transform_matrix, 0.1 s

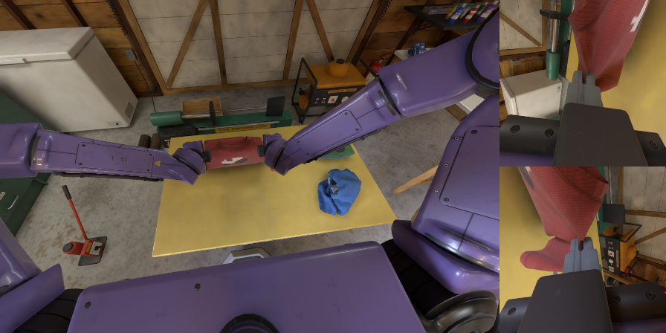R 498 -126 208, 73 -1 -68, 68 -1 73, 4. L 502 113 208, 73 0 -68, -68 0 -73, 4. Base. Head -8 58. Camera 119 -10 687, 53 -7 -85, -14 -99 0
right matrix: 0.013 0.678 0.735 0.498 1.000 -0.007 -0.012 -0.126 -0.003 0.735 -0.678 0.208; gripper: 0.004
left matrix: -0.001 -0.679 0.734 0.502 -1.000 -0.004 -0.004 0.113 0.006 -0.734 -0.679 0.208; gripper: 0.004
base: 0.000 0.000 0.000
head: -0.139 1.011

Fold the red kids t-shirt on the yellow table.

right matrix: 0.014 0.695 0.719 0.474 1.000 -0.007 -0.013 -0.125 -0.004 0.719 -0.695 0.185; gripper: 0.006
left matrix: -0.005 -0.695 0.719 0.477 -1.000 0.002 -0.005 0.113 0.002 -0.719 -0.695 0.185; gripper: 0.000
